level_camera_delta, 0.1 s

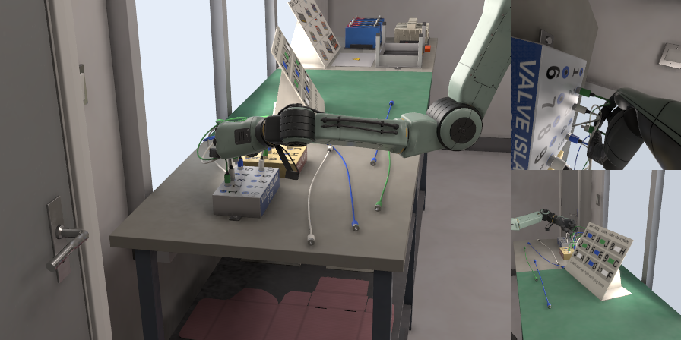R -72 566 1646, -9 42 90, -100 0 -10, 0, tips 21 42 128, 25 67 131, 8 55 75, -13 52 67. Base. Camera 673, -1 35 94, 100 4 0

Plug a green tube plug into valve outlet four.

R501502500501501502501t502509496i502490495m500500500r500500500 B500500500
